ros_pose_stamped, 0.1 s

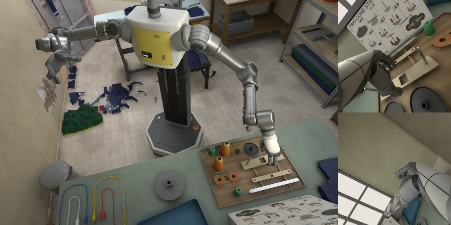R 532 -182 607, 23 97 8, 97 -22 -5, 104, tips 9 -10 133, 25 112 135, 7 113 135, -11 113 131. L 366 713 65, -2 7 -100, -81 -58 -2, 64, tips 12 -11 134, 26 -91 135, 6 -91 135, -10 -44 71. Base. Camera 965 495 1104, -54 -29 -79, -37 92 -9
right_pose: {position: {x: 0.5323, y: -0.1816, z: 0.6067}, orientation: {x: -0.544, y: -0.408, z: -0.562, w: 0.471}}
right_gripper: {position: 0.1037}
right_thumb: {thumb_x: 0.0088, thumb_y: -0.0100, thumb_z: 0.1331}
right_index: {index_x: 0.0249, index_y: 0.1122, index_z: 0.1349}
right_middle: {middle_x: 0.0065, middle_y: 0.1127, middle_z: 0.1353}
right_ring: {ring_x: -0.0114, ring_y: 0.1131, ring_z: 0.1314}
left_pose: {position: {x: 0.3662, y: 0.7129, z: 0.0653}, orientation: {x: -0.888, y: 0.457, z: 0.027, w: 0.027}}
left_gripper: {position: 0.0637}
left_thumb: {thumb_x: 0.0121, thumb_y: -0.0109, thumb_z: 0.1341}
left_index: {index_x: 0.0256, index_y: -0.0907, index_z: 0.1355}
left_middle: {middle_x: 0.0064, middle_y: -0.0909, middle_z: 0.1353}
left_ring: {ring_x: -0.0104, ring_y: -0.0437, ring_z: 0.0714}
base: {forward: 0.0000, left: 0.0000, turn_left: 0.000}

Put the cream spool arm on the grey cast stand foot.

right_pose: {position: {x: 0.5322, y: -0.1814, z: 0.6068}, orientation: {x: -0.543, y: -0.409, z: -0.563, w: 0.470}}
left_pose: {position: {x: 0.3650, y: 0.7138, z: 0.0423}, orientation: {x: -0.888, y: 0.458, z: 0.027, w: 0.028}}
left_gripper: {position: 0.0559}
left_thumb: {thumb_x: 0.0131, thumb_y: -0.0149, thumb_z: 0.1341}
left_index: {index_x: 0.0256, index_y: -0.0857, index_z: 0.1355}
left_middle: {middle_x: 0.0064, middle_y: -0.0859, middle_z: 0.1353}
left_ring: {ring_x: -0.0103, ring_y: -0.0437, ring_z: 0.0714}
